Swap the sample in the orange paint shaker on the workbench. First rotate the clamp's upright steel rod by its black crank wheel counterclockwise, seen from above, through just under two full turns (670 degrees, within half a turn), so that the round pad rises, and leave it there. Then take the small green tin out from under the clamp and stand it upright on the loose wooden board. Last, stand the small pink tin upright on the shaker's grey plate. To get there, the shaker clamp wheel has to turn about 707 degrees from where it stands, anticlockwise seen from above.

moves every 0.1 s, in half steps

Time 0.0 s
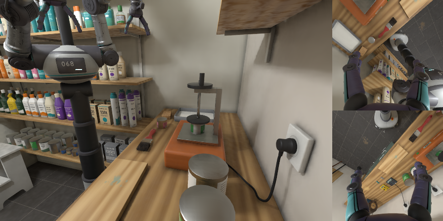C520 R424477380500600500587500549083t500450596i508549597m492549597e379458402 L472473434500600500413500451083t500550596i508451597m492451597e422439458

hold
L506508498499500496500t500496500i500504500m500504500
L515522493497500490500t500495500i500505500m500505500
L524534490496500487500t500495500i500505500m500505500
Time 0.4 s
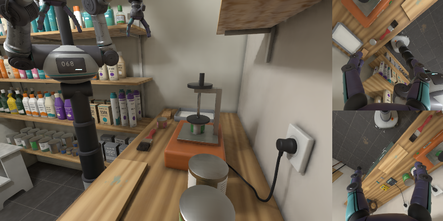C520 R424477380500600500587500549083t500450596i508549597m492549597e379459402 L473475433503600499413502451081t500547596i508454597m492454597e422439457

L530538489493500485500t500496500i500504500m500504500
L531542486492502482500t500496500i500504500m500504500
L534544483490502480500i500504500m500504500
L536546482487502479500t500497500i500504500m500504500
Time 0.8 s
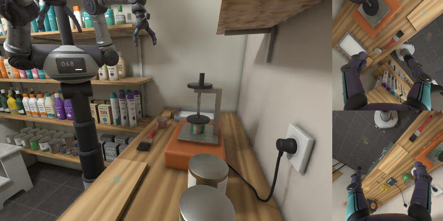C520 R424477380500600500587500549083t500450596i508549597m492549597e379459402 L481486430517598492413511452070t500541596i508460597m492460597e423440455

L539548484485500478500t500497500i500504500m500504500
L541548483483500478500i500504500m500504500
L542548481480500477500t500497500i500504500m500504500
L543546478478500476500t500497500i500504500m500504500
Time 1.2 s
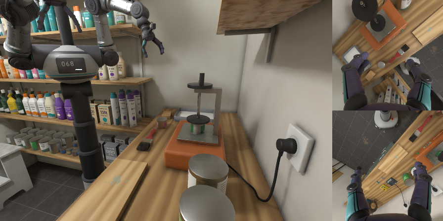C520 R424477380500600500587500549083t500450596i508549597m492549597e379459402 L491496425533592479416519450062t500538596i508464597m492464597e426440454

L546544479475500474500t500497500i500504500m500504500
L545544477473500475500t500497500i500504500m500504500
L545542477469498476500t500497500i500505500m500505500
L543538478468498477500t500497500i500505500m500505500
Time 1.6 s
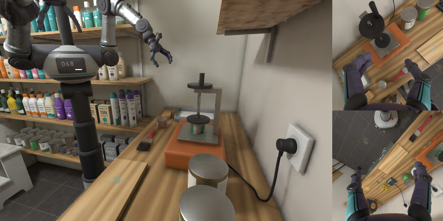C520 R424477380500600500587500549083t500450596i508549597m492549597e379459402 L501505420549578462420523445054t500535596i508469597m492469597e437441458

L543534478466496477500t500497500i500505500m500505500
L542530479464494478500t500496500i500505500m500505500
L541528477464492478500t500496500i500505500m500505500
L538524475464490478500t500496500i500505500m500505500
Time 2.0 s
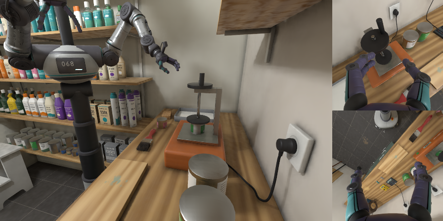C520 R424477380500600500587500549083t500450596i508549597m492549597e379459402 L510512415562557446426520436044t500530596i508475597m492475597e459448472

L537520478462488480500t500497500i500505500m500505500
L535516479462488480500t500496500i500505500m500505500
L533514479465488482500t500496500i500505500m500505500
L529512480467488483500t500495500i500505500m500505500
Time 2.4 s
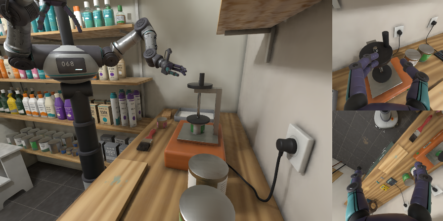C520 R424477380500600500587500549083t500450596i508549597m492549597e379459402 L517515410573533440434511425035t500526596i508480597m492480597e474463477

L528510481468488485500t500495500i500505500m500505500
L524508484471488486500t500495500i500506500m500506500
L519506488476488489500t500494500i500506500m500506500
L512504490482492491500t500494500i500506500m500506500
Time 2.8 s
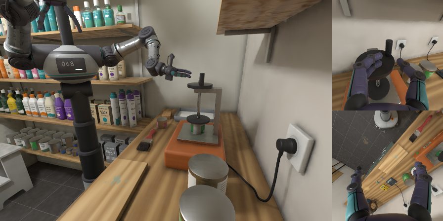C520 R425477380500600500587500549083t500450596i508549597m492549597e379459402 L522516407581514443442501419022t500520596i508487597m492487597e479474474

Lt500494500i500506500m500506500
Lt500494500i500505500m500505500
Lt500494500
Lt500494500
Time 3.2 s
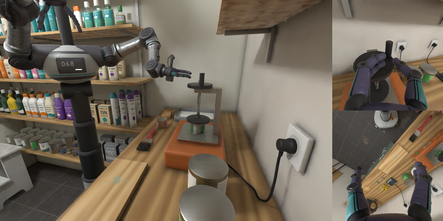C520 R424477380500600500587500549083t500450596i508549597m492549597e379459402 L523516406581512443442500418010t500513596i508492597m492492597e480475472

L500500500
L520500483t500492496i500506497m500506497
L551498461t500498499i500501499m500501499
L558500459t500499500i500499500m500499500
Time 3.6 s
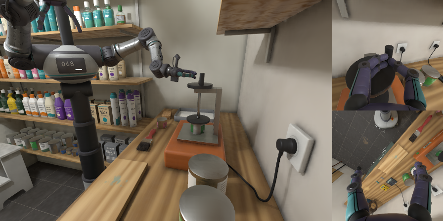C520 R424477380500600500587500549083t500450596i508549597m492549597e379459402 L530516401581512443442500418001t500507595i508495596m492495596e480476468

L547500475t500503501i500496501m500496501
L536498495500498500500t500505501i500493501m500493501
L538498509500494500500t500505501i500494501
L546500513500492500500i500495501
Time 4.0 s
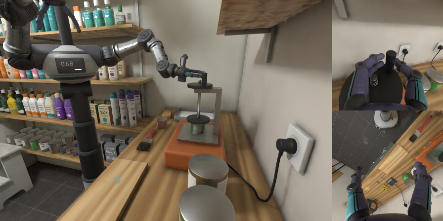C520 R424477380500600500587500549083t500450596i508549597m492549597e379459402 L537516401582512444444500417015t500515596i508489597m492489597e480479464

R504500499 L548500519498490501500i500498500
L539500525498490501500
L529498533500490500500
L523498539500490500500t500496499
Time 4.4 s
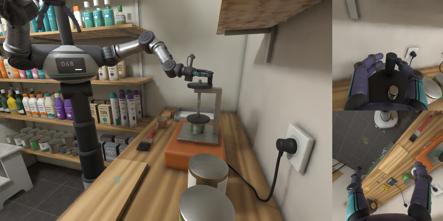C520 R424477380500600500587500549083t500450596i508549597m492549597e379458402 L544516406586512450449500414020t500519597i508488597m492487597e481481465

R503500501 L518500545500490500500t500494498
L508500546500492500500t500492498
L495500545500492500500t500491498
L480500538t500490497
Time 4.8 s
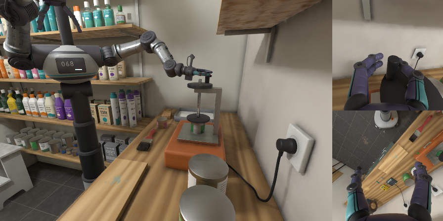C520 R424477380500600500587500549083t500450596i508549597m492549597e379458402 L545516414588512455454500411020t500518597i508488597m492487597e481480471

L470500526t500489497
L469500508500502500500t500489497
L471500486500506500500t500490497
L469498480500508500500
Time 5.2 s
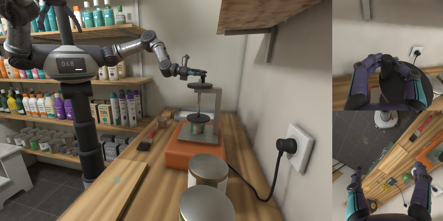C520 R424477380500600500587500549083t500450596i508549597m492549597e379458402 L539516414587512453452500412013t500509595i508485597m492485598e481478474

L465500488500508500500
L455498495500506500500t500499500i500505499m500506499
L445498498500506500500t500505502i500509498m500510498
L441498493500508500500t500506502i500513497m500513497
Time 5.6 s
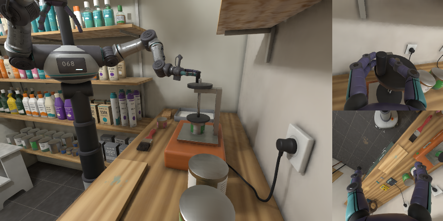C520 R425477381500600500587500549083t500450596i508549597m492549597e379458402 L530516414585512449449500414020t500509595i508477599m492477599e481477476

L447500483500508500500i500516496m500516496
R499500496 L456500472500510500500i500517496m500517495
L466500465500512500500i500517496m500516495
L482500462500510500500t500501500i500514496m500513496
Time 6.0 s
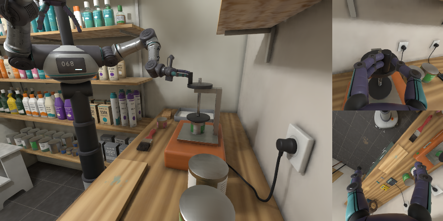C520 R424477380500600500587500548083t500450596i508549597m492549597e379458402 L522517409582512444443500418011t500512596i508490596m492491595e480476475

L491498459500510500500
L502498460500508500500i500507498m500500501
L513498460502506499500m500493503
L523496466508504493500i500504499m500492503
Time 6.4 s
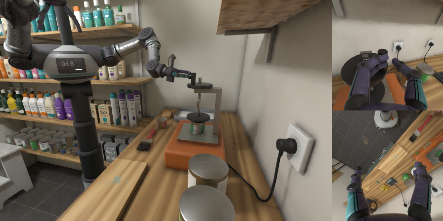C520 R424477380500600500587500549083t500450596i508549597m492549597e379459402 L523516400579512440439501420006t500513596i508497593m492494594e480476469

L534492475521502485500i500499501
L539488496527500479500i500494503m500492503
L536488520529498478500i500492503m500490504
L541490523522494483500i500490503m500489504
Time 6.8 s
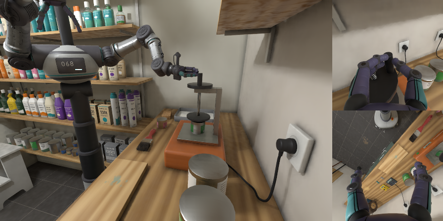C520 R424477380500600500587500549083t500450596i508549597m492549597e379458402 L531514401581512442441524423011t500513596i508493595m492488597e478474465

L549494510510494493500i500490503m500496501
L554500506504492499500i500496501m500500499
L554500512502492499500t500495499i500499500m500502499
L545500524500492500500
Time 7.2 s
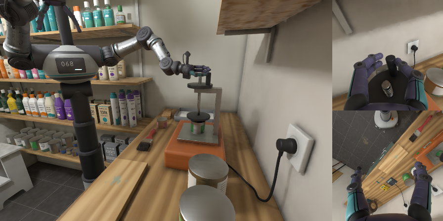C520 R424477380500600500587500549083t500450596i508549597m492549597e379458402 L540514402584512446445528421019t500517597i508487597m492487597e479476462

L535500533500490500500t500494499m500501500
L527500540500490500500t500493499
L518500543500490500500t500492498
L505502544500490500500
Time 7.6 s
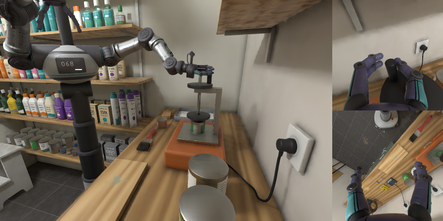C520 R424477380500600500587500549083t500450596i508549597m492549597e379458402 L545514410587513452451528417018t500516597i508487597m492488597e480477466

L495502545500492500500t500491498
L483500539
L474500529t500490497
L471500509500502500500
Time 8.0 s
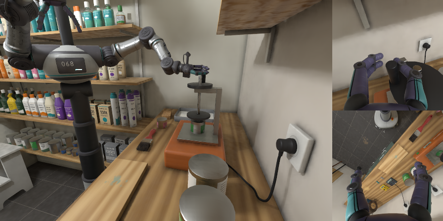C520 R424477380500600500587500549083t500450596i508549597m492549597e379458402 L542514415588513454453527416016t500514597i508487597m492488597e480475472

L472500486500506500500t500490496
L469500480500508500500
L465500488
L457498497500504500500t500502500
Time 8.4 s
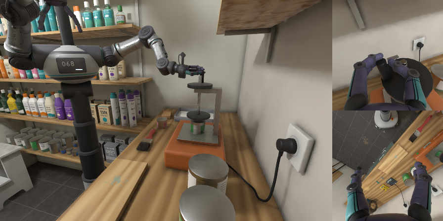C520 R425477380500600500587500549083t500450596i508549597m492549597e379458402 L536514413586513451450527418012t500506593i508487597m492478599e479473472

L446496502499506498500t500506502m500510497
L442496497499508498500t500507502m500515496
L446496488500508500500t500505502m500518496
L457498478500510500500m500519495
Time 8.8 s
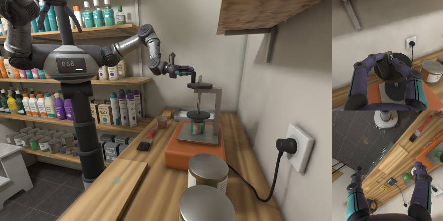C520 R424477381500600500587500548083t500450596i508549597m492549597e379458402 L525514412584512447446527421018t500512596i508487597m492479598e478471474

R499500498 L467498468500510500500m500520495
L478498463500510500500m500518495
L489500457500510500500m500515495
L502500460500508500500m500513496
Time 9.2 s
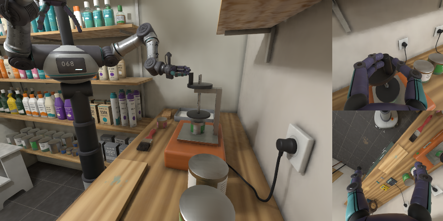C520 R424477380500600500587500549083t500450596i508549597m492549597e379458402 L522514404580512441440527425012t500513596i508487597m492492595e478471470

L515500466
L516500478m500502500
L512500490m500495503
Lm500490505
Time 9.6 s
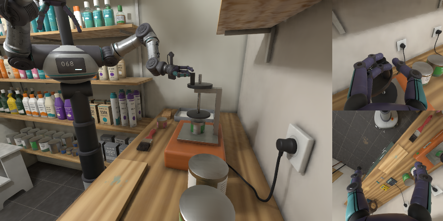C520 R424477380500600500587500549083t500450596i508549597m492549597e379458402 L524514401579512440440527425007t500513596i508487597m492503590e478472466

Lm500487506
L503500501t500499500i500501500m500484507
L490502514499500503500t500503500i500497500m500478507
L469506535497498505500t500507500i500494500m500471506
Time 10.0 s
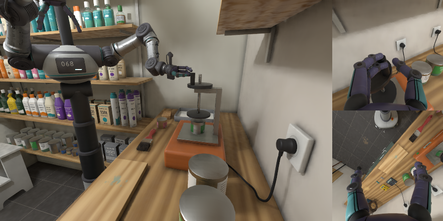C520 R424477380500600500587500549083t500450596i508549597m492549597e379458402 L522514402579513440439526425014t500514596i508487597m492491596e478472467

L457526549495494510500t500510500i500490500m500468503
L453552552492492513500t500511500i500489500m500482500
L469578543492492515500t500511500i500488500m500492499
L495598525492494515500t500512500i500488500m500496499
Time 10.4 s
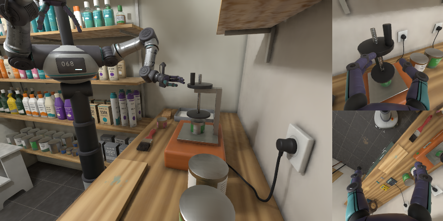C520 R424477380500600500587500549083t500450596i508549597m492549597e379458402 L514525411581517444441518421042t500525596i508476597m492469597e480476472

L511610515492494515500t500512500i500488500m500495500
L514612512492492513500t500512500i500488500m500492500
L514610512493492513500t500512500i500488500m500490500
L512608511493494513500t500510500i500489500m500490500
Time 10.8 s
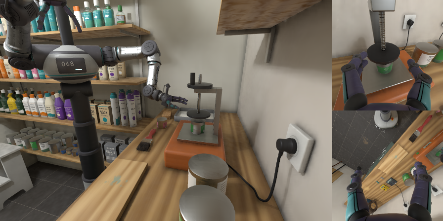C520 R424477380500600500587500549083t500450596i508549597m492549597e379458402 L518551415582522447445506417071t500542596i508460597m492460597e483491465

L510594512493494513500
L509576508495496510500
L506548505498498507500
hold
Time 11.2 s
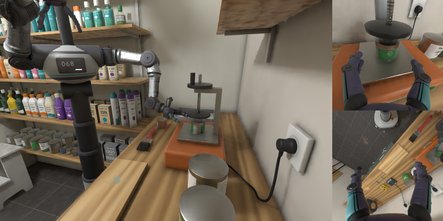C520 R424477380500600500587500549083t500450596i508549597m492549597e379458402 L519565416582526448447500415080t500546596i508454597m492454597e481503460

L499502503
hold
hold
L512502492
L529508480
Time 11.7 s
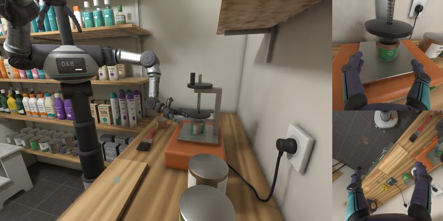C520 R424477380500600500587500549083t500450596i508549597m492549597e379458402 L520565416582526449447500415081t500546596i508454597m492454597e481503460

L544514472t500497500i500503500m500503500
L553516469t500496501i500502501m500503501
L551516469t500491502i500507502m500507502
L542514474t500498500i500502500m500502500
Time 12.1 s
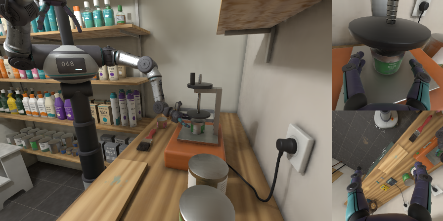C520 R424477380500600500587500549083t500450596i508549597m492549597e379458402 L531569409582526448447500415073t500542597i508457598m492458598e478510454

L526508483t500499499i500502499m500502499
L511502495t500500499i500501499m500501499
L502500499t500500499i500499500m500499500
Lt500492501i500506501m500506501
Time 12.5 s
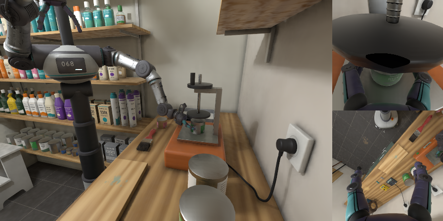C520 R424477380500600500587500549083t500450596i508549597m492549597e379458402 L534570407582526448447500415069t500540597i508460597m492460597e476514452

Lt500500499i500500499m500501499
Lt500498499i500502499m500503499
Lt500499499i500502499m500502499
Li500504500m500504500
Lt500497500i500505500m500505500
Lt500497500i500505500m500505500
